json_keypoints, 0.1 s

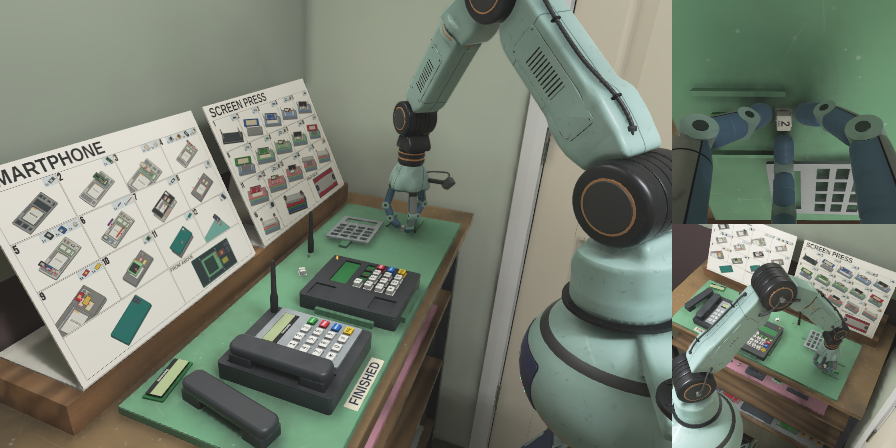R 350 -342 33, 0 0 -100, 56 83 0, 24, tips 0 -20 147, 17 10 147, -18 10 146. Base. Camera 159 755 526, 29 -86 -41, -95 -32 2
{"arm": {"points": [349.7, -342.0, 153.1, 337.6, -359.9, 33.1, 362.2, -323.6, 33.2], "thumb": [0.0, -20.0, 146.7], "index": [17.2, 9.7, 146.9], "middle": [-17.5, 9.9, 146.5]}, "base": [0.0, 0.0, 0.000]}

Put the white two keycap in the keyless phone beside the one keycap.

{"arm": {"points": [349.5, -341.9, 149.4, 337.5, -360.1, 29.4, 362.4, -323.5, 29.5], "thumb": [0.0, -20.0, 146.5], "index": [17.8, 9.5, 146.7], "middle": [-17.5, 10.0, 146.4]}}
